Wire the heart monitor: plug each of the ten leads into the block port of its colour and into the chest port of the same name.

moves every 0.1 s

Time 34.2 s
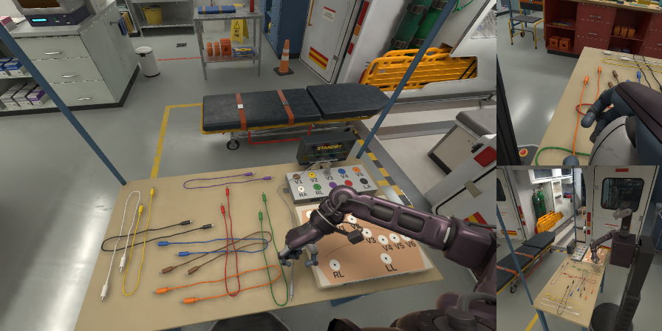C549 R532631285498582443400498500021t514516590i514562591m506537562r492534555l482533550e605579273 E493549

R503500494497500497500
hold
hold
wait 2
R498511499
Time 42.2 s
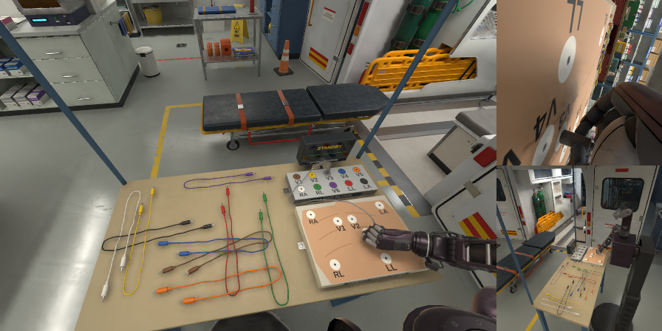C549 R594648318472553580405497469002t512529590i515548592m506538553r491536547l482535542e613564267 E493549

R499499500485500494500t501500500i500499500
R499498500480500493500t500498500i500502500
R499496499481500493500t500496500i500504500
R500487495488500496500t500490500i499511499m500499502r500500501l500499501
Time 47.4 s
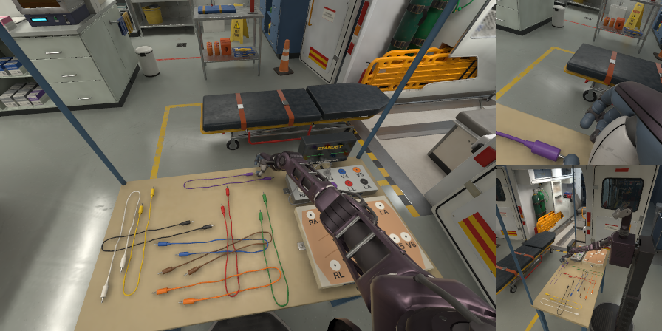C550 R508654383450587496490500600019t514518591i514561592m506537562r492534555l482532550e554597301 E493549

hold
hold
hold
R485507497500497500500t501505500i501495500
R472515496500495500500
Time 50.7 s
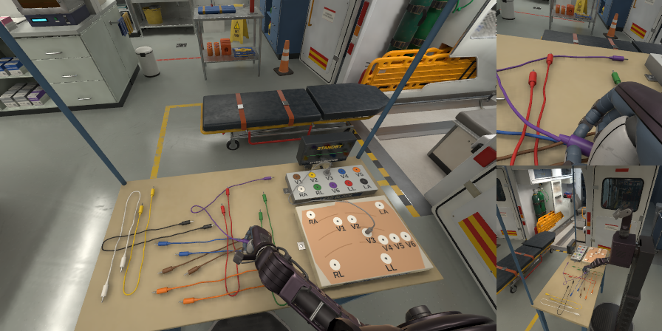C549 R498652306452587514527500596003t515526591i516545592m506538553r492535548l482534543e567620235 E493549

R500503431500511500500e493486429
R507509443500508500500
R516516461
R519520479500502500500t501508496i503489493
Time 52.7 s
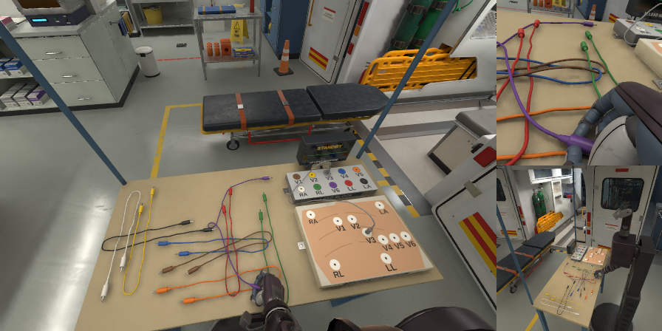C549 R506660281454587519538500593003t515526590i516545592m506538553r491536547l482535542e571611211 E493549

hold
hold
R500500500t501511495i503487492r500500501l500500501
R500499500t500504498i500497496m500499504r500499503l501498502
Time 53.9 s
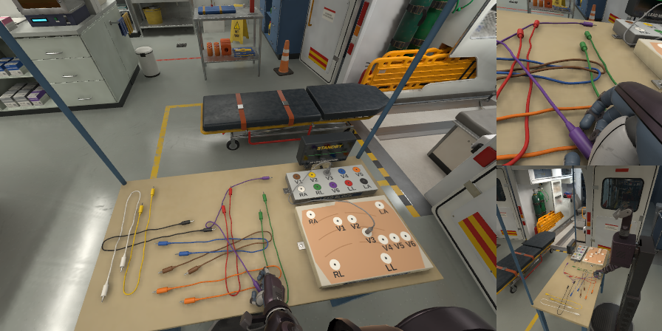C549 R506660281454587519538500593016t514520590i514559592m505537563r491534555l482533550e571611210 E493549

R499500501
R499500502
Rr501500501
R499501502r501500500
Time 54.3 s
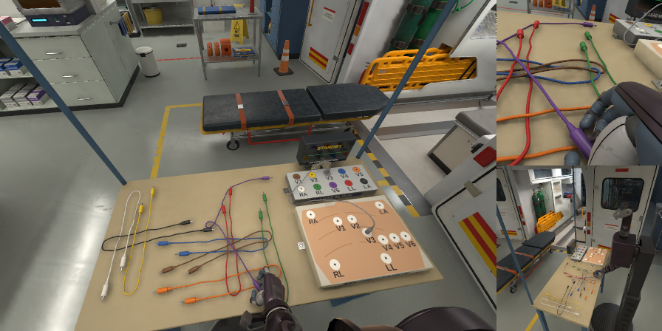C549 R506660281454587519538500593016t514520590i514559592m505537563r492534557l482533550e571611211 E493549

hold
Rr500500499
hold
hold
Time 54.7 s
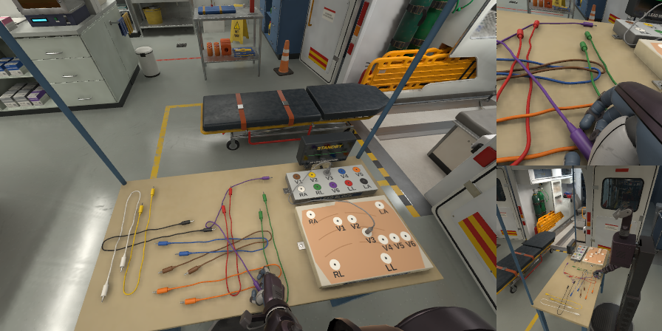C549 R506660281454587519538500593016t514520590i514559592m505537563r492534557l482533550e571611211 E493549

Rr499500499
hold
R499498500
R499494500r500500499e501493500
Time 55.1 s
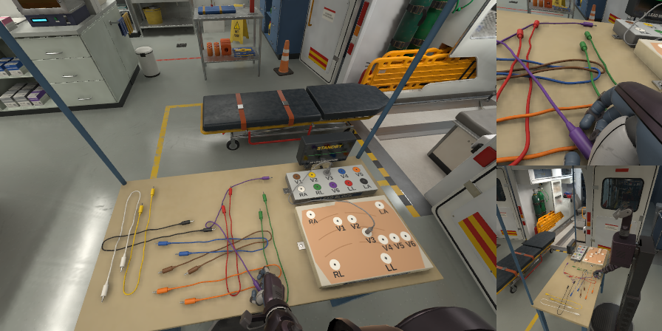C549 R506660281454587519538500593016t514520590i514559592m505537563r491534556l482533550e571611211 E493549

R499487501e501486501
R499479501e500479501
R499473501e501476500
R499471500e501475499
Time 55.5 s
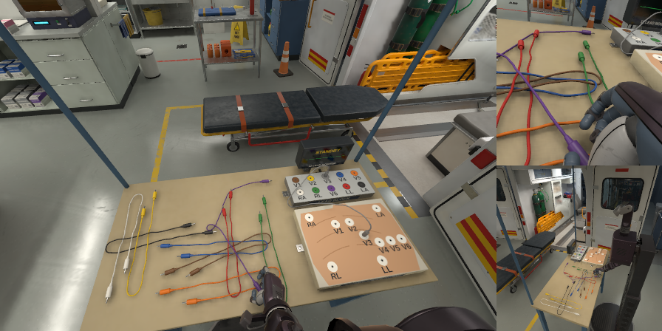C549 R506659281454587519538500593016t514520590i514559592m505537563r492534555l482533550e571611211 E493549

R499474500e500476500
R499477500e500477500
R499478501e500478500
R499478501e500478500
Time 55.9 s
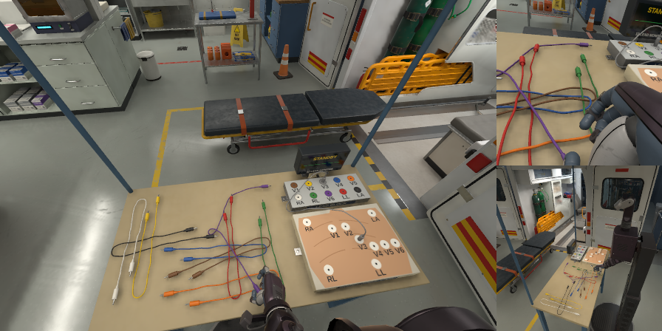C549 R506658281454587519538500593016t514520590i514559592m505537563r492534555l482533550e571610211 E493549

R499478501e500478500
R499479501e500478500
R499478501e500478500
R499479501e500478500
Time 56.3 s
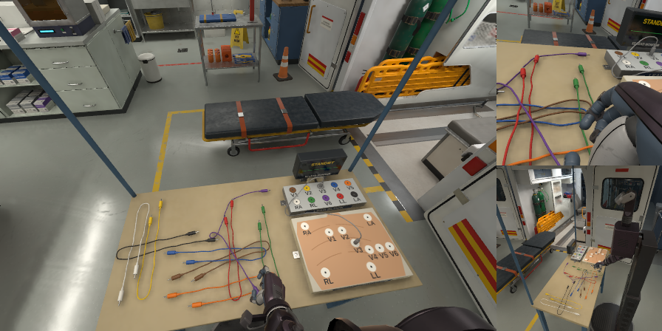C549 R506658281454587519537500593016t514520590i514559592m505537563r492534555l482533550e571611211 E493549

R499479501e500478500
R499481500e500478500
R499484500e499478501
R498492500e499486501
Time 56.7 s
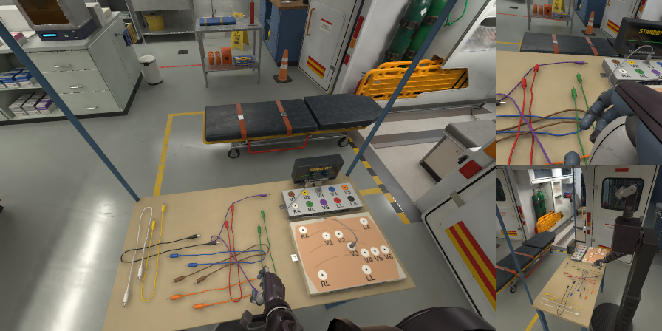C549 R506659281454587519538500593016t514520590i514559592m505537563r492534555l482533550e571611211 E493549

Re500494501
R499500501
hold
hold
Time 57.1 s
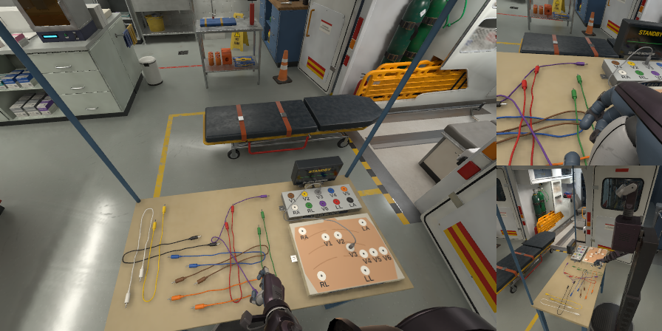C549 R506660281454587519537500593016t514520590i514559592m505537563r492534555l482533550e571611211 E493549

hold
B499498501
B496488502
B492475505
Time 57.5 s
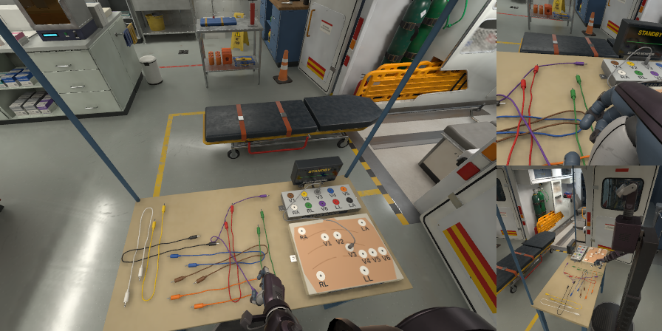C549 R507660281454587519538500593016t514520590i514559592m505537563r492534555l482533550e572611211 E493549

B489465507
B489465507
B491474505
hold
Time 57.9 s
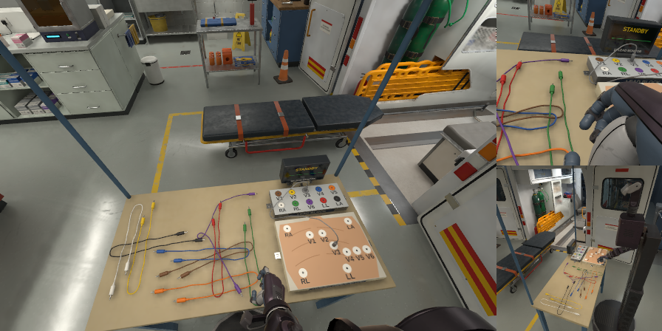C549 R505660281453586519537500593016t514520590i514559592m505537563r492534555l482533550e567611212 E493549

hold
hold
hold
hold
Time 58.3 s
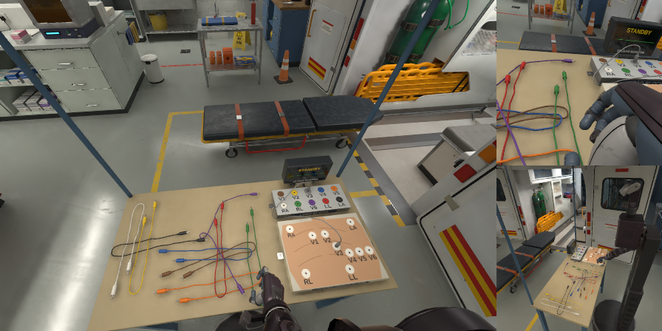C549 R507660281454587519538500593016t514520590i514559592m505537563r492534555l482533550e572612211 E493549

hold
hold
hold
hold
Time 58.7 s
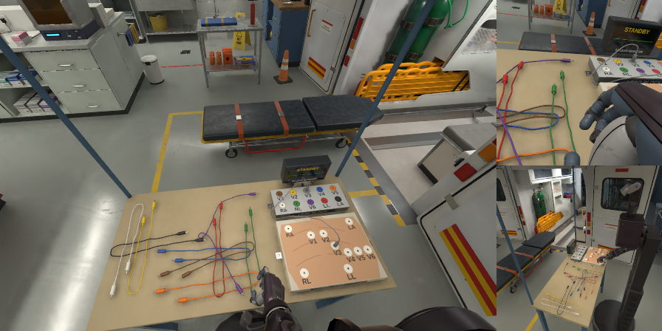C549 R506660281454587519537500593016t514520590i514559592m505537563r492534555l482533550e571611211 E493549

hold
hold
R498487502500492500500t500497500i500503500
R495475504500482501500
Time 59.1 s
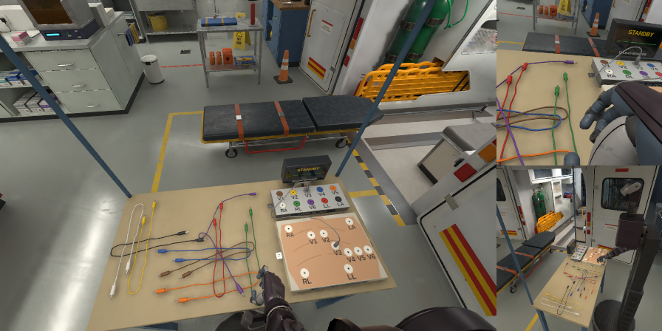C549 R506657282453587516532500595018t514518590i514561592m505537563r492534555l482533550e572611212 E493549

R492474506500469501500t500497500
R490482508500460502500e551488569
R489492508500455502500e548483582
R490498508499455502500e537477586
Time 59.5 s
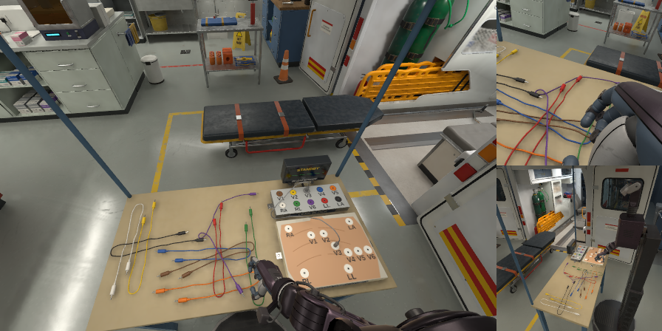C549 R502651283449586490480500598021t514516590i514562592m505537563r492534555l482533550e589607235 E493549

R489503508498454502500
R489507508498454502500
R490511508498456501500e498474581
R490513507499457502500e485474580
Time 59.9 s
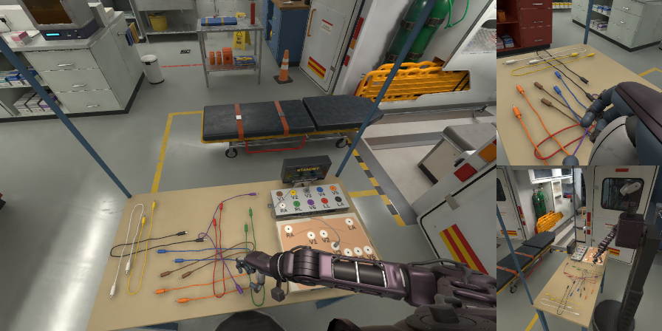C549 R498654284463584461429501570021t514516590i514562592m505537563r492534555l482533550e594599266 E493549

R489515506499460502500e474474578
R491518508499464501500e467480566
R491521508499465499500e462495545
R489526506499461499500
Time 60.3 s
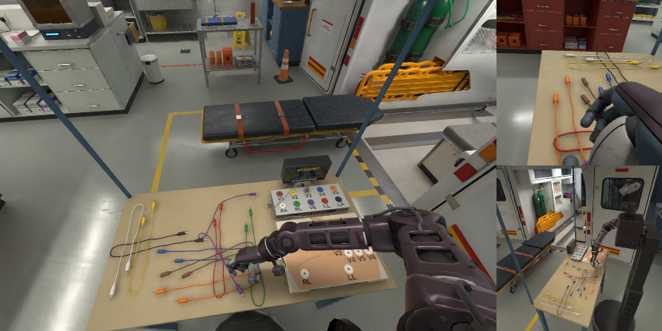C550 R496662286486583446404501528021t514516590i514562592m505537563r492534555l482533550e583592290 E493549

R486531504498457501500
R486539503498455501500
R486543502498457501500
R489543502499462500500
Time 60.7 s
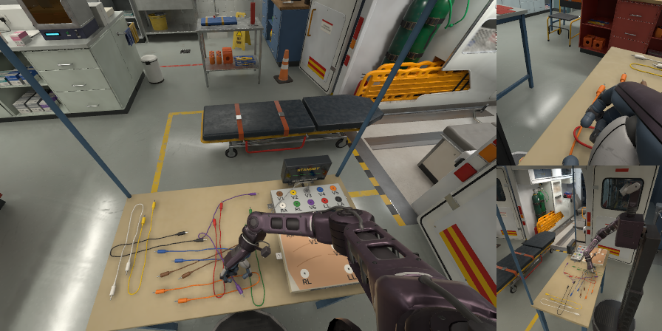C549 R492677287517581444404500471021t514516590i514562592m505537563r492534555l482533550e557602296 E493549

R492539501499469499500
R496533501500476499500
R498524500501483499500
R499513500501490499500
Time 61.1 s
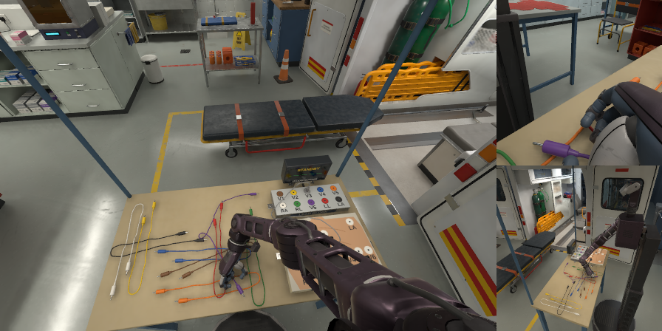C549 R491688287532581451417499444021t514516590i514562592m505537563r492534555l482533550e529607292 E493549

R500505500
hold
R501501500
hold
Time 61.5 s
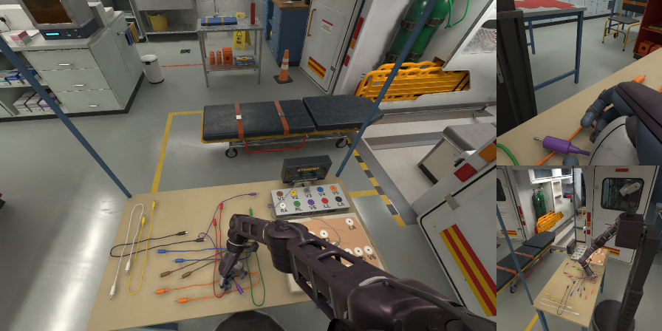C549 R491689287534581452418500443021t514516590i514562592m505537563r492534555l482533550e523607290 E493549

hold
hold
hold
hold
R500500499
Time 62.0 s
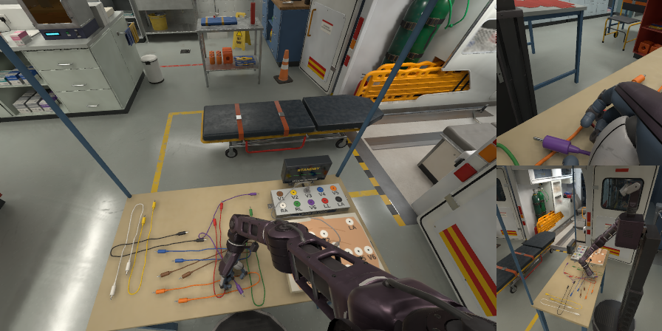C549 R491689287534581452418500443021t514516590i514562592m505537563r492534555l482533550e524607290 E493549

hold
hold
R500501498t500501500i500499500
R504507490t500505500i500495500
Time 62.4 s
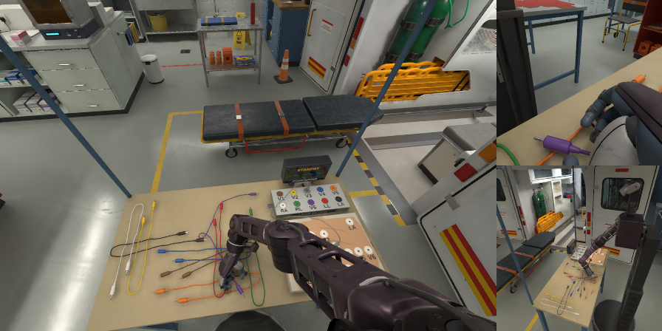C549 R491689287534581452418500443021t514516590i514562592m505537563r492534555l482533550e524607290 E493549

R508513483500499500500
R508517484i500495500
R504514490t500502500i500495500e469503482
R500508494i501495500e472500486
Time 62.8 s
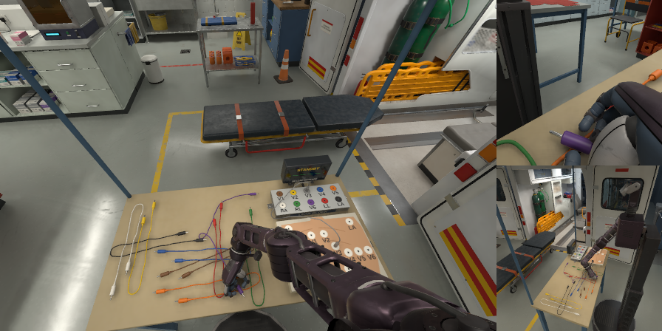C549 R494694282534581452418500442013t514521590i514556592m505537562r492534555l482533550e520610286 E493549

Rt500497500i501495500e489500494
Ri501495500
Ri500495500r500500501
R501501497i500495500
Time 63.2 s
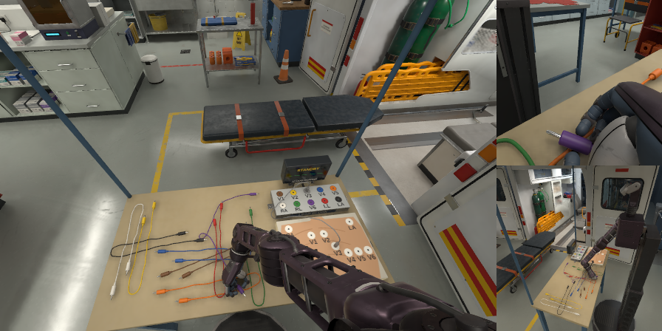C549 R493695282533582452418500442012t514519590i515550592m505537562r492533555l482532549e518610285 E493549

Ri501495500
Ri501495499
Ri501495499
Ri500495499
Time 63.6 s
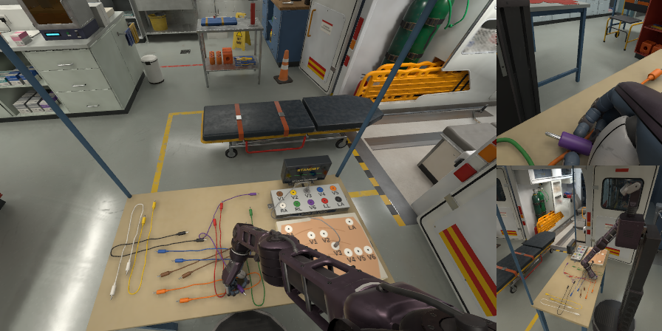C549 R493695283533582453418500442009t514519590i516545592m505537563r492533555l483532549e518609285 E493549

Ri500496499
Ri500496499
Rt499500500i500499499
Rt500505499i501495497m500500499r500501499l500501500
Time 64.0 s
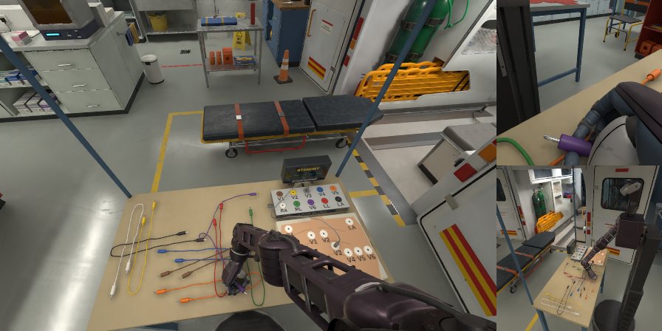C549 R493695283533582453418500442008t514519590i516542591m505537563r492533555l483532549e518609285 E493549

Rt500512497i502490493m500500497r500500498l500501499e503501501
R501497498t501517494i503486489r500500497l500500498
R501489498t501517493i503485489m500500497l500500498
R502480498t501516492i503484488m500500497r500500498l500500498
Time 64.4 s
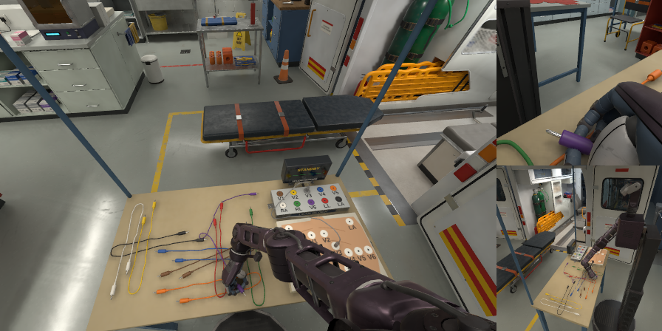C549 R494694282534582453419500442003t515524591i516542591m505537560r492533552l483533547e526609288 E493549

R501465499i504483488r500500498
R500453499t502515492i504483487m500500497r500500498l500501498
R500442499t502512495i503489491r500500498
R500438498t502514493i503488489m500500498r500500498l500501498
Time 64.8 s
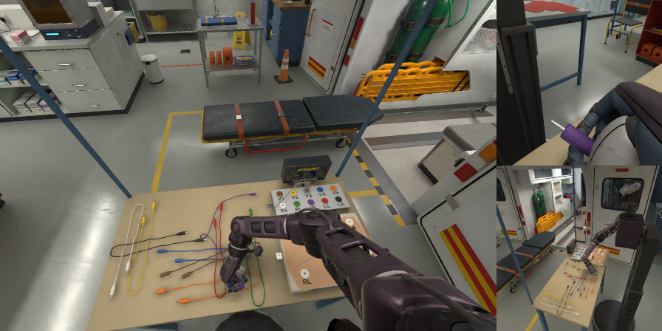C549 R494677282534581453419501442000t515529589i517537589m505537556r492533550l482534544e544603298 E493549

R499439499i503488489m500500498r500501498
R499445499t502514493m500500498l500501499e523474517
R499457500m500501498e515478514
R499472500r500501499
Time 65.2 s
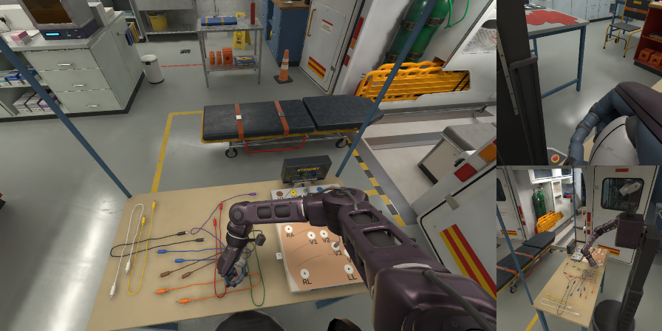C549 R494658282534581453419501442000t515529589i517537590m505537554r492534548l482534543e554593305 E493549

R499485500t501511495i501494494m500500498r500501498l500501499
Rt501505498i501498497m500500498l500501498
Rt500499500i500503500r499501498
Rm500500501r499501500l500500501
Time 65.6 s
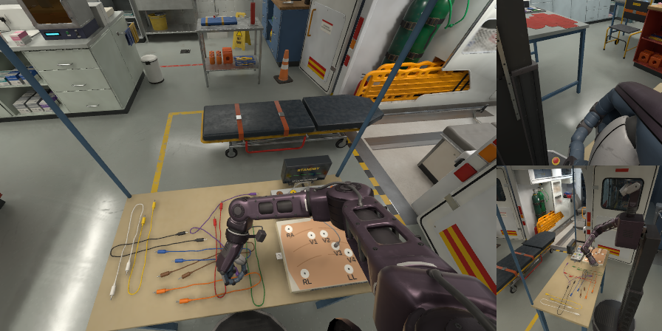C549 R494652282534581452418500442000t515530589i517539590m505538551r492535546l482536541e555591306 E493549

Rm500500503r500500502l500499503
Rt500502499i500499499m500499504r500500503
Rt501509496i501493495r500499503l501499502
Rt502514492i503488491m500500501r500500501
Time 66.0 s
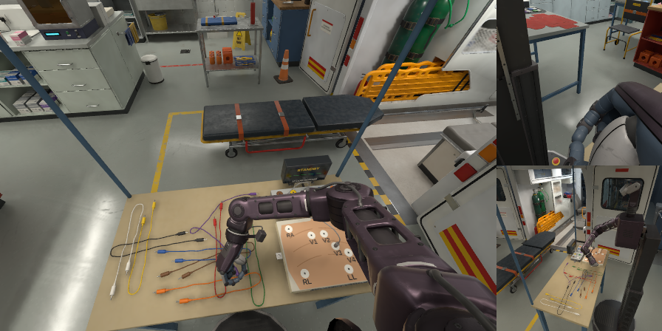C549 R494653282534581452418500442000t515530589i517539589m505537555r492535549l482535544e555591306 E493549

Rt502512494i502490493m500501498r500501498l500500499e501502501
R499499499t501506497i501494496m500500498r500501498e502503502
R499499499t500501500i500499500m500500498r500501498l500500498e504505503
Rt500498501i500502501m500501498r500501498l500501499e504506503
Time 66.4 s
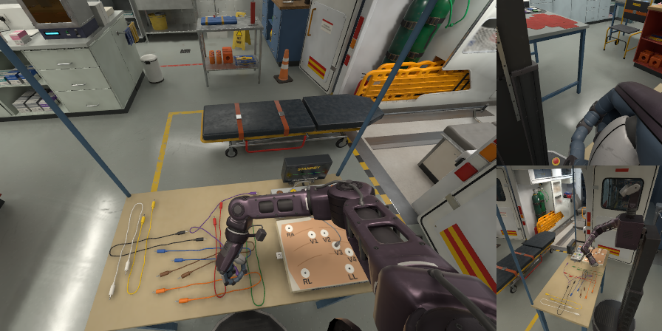C549 R494650282534581452419500442000t515530589i517539590m505537553r492536548l482535543e556590306 E493549

Rm500500501r500500501l501500500e505508504
Rm500500502r500499502l501500502e505509504
Rt501505498i501495497m500499504r500499503l501499503e505511505
Rt501511494i502490492m500500502l500499502e505511505
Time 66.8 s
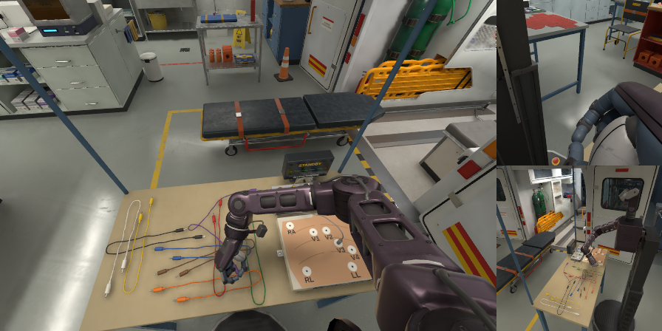C549 R494645282534581452418500442000t514529590i517541590m505537554r492536548l482535544e557588308 E493549

Rt502514492i503488490m500500499r500500499l500500499e505511505
R499499499t501509495i502492494m500500498e505511505
Rt501503498i501496497m500500498e505512505
Rt500498501i500501501m500500498r500501498l500501498e504513505
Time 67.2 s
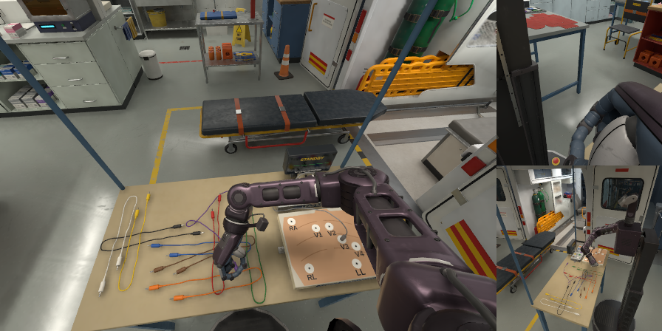C549 R494635282534581452418500442000t515531589i517539589m505537554r492535548l482534544e559582310 E493549

Rt500497501m500501499l500501499e504513505
Ri500502501m500500501r500500501l500500501e504512504
Rt500501499i500499499m500500503r500499503l500499503e503511504
R499500499t501509496i502493495e502510503
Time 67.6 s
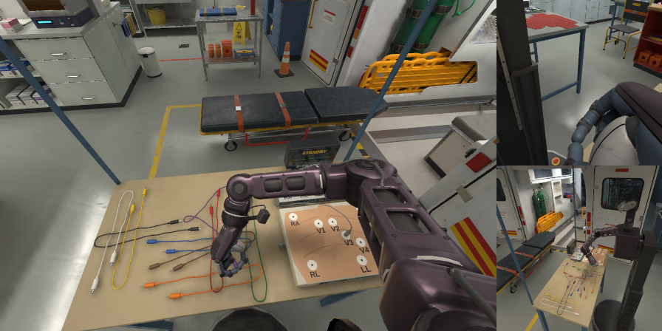C549 R494626282534581452418500442000t515528590i517541590m505537554r492536548l482535543e561578311 E493549

Rt502514492i503488490m500500501r500500501l500500501e502510503
Rt502512494i503490493m500500498r499501498l500501498e502508502
Rt501506497i502494496e501507502
R499501499t500501500i500499500m500500498e501505502
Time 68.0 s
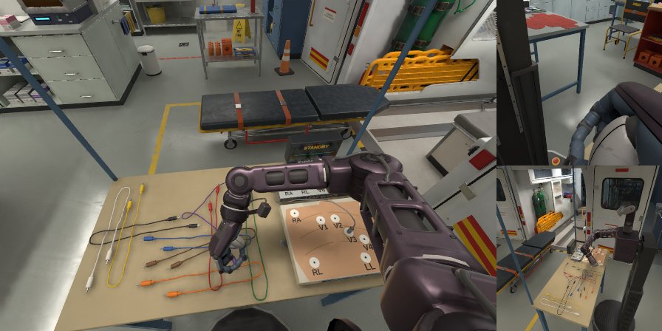C549 R494619282534581452418500442000t515531589i517539590m505537554r491536548l481535544e561575312 E493549

Rt500498501i500502501m500501498r500501498l500500499e500504501
Rm500500501r501500500l501500500
Ri500501500m500500502r500499502l501499501
Rt501504498i501496497m500499504l501499503
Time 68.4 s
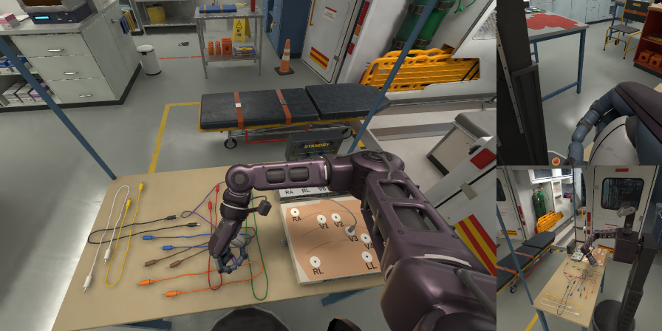C549 R494618282534581452418500442000t515529590i517541590m505537554r492536548l482535543e562574313 E493549

Rt501510494i502490493m500500502l500499502
Rt502514492i503488491m499500500r500500499l500501500
Rt501509495i502492494m500500498r500501498l500501498
Rt500504498i501497497m500500498 E505501
